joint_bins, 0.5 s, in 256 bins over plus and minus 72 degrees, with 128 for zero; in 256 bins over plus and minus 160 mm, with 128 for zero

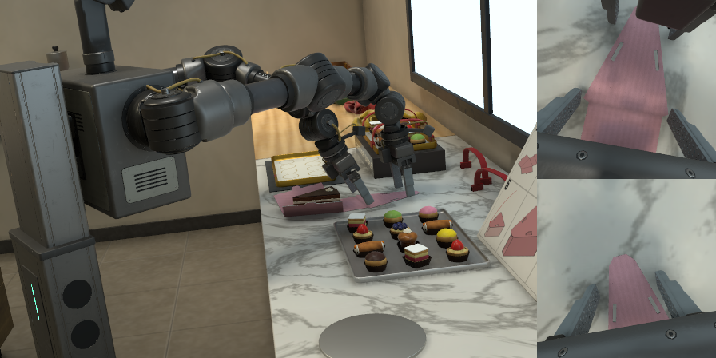R joints 95 -2 -133 31 -65 33 -25, 723 -192 20, 9 -4 -99, -41 -91 0, 72. L joints 96 -19 -115 61 -55 -4 -30, 619 -146 24, 40 -18 -90, -40 -92 0, 110. Torso joints 646. Base. Camera -538 -1507 584, 53 81 -27, 81 -57 -11

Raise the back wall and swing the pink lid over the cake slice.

127 126 124 124 129 132 127 166 127 128 127 126 128 129 127 255 128 128 128 128
